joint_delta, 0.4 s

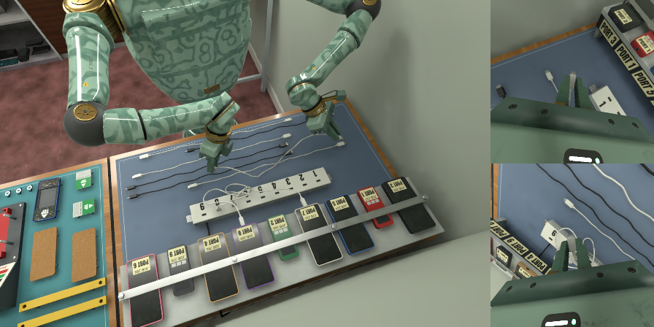R joints 89 22 -106 109 108 -115 90, 409 -121 136, 14 -32 -94, -60 73 -34, 15. L joints 85 44 -112 115 67 -111 -21, 492 288 132, 54 46 -71, 64 -77 -1, 11. Torso joints 388. Base. Camera 781 -194 832, -42 21 -88, 47 88 -1

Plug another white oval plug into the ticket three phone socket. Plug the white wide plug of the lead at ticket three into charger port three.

R488429514456396550638485 L513544493510379656310490
